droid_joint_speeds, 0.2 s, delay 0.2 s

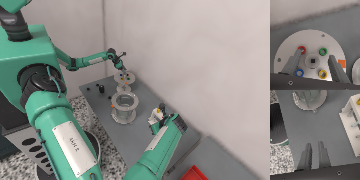R joints 55 83 -66 103 -67 69 -74, 489 -436 274, 4 50 -86, 100 -8 0, 13. L joints 29 25 -29 105 -148 79 10, 658 161 224, 55 -27 -79, -44 -90 0, 57. Torso joints 734. Base. Camera 132 -666 895, 47 57 -67, 83 -54 12

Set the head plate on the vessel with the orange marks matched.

[0.00, 0.00, 0.00, 0.00, 0.00, 0.00, 0.00, 0.88, -0.06, -0.01, -0.04, -0.08, -0.04, -0.14, -0.02, 0.48, 0.000, 0.000, 0.000, 0.00]
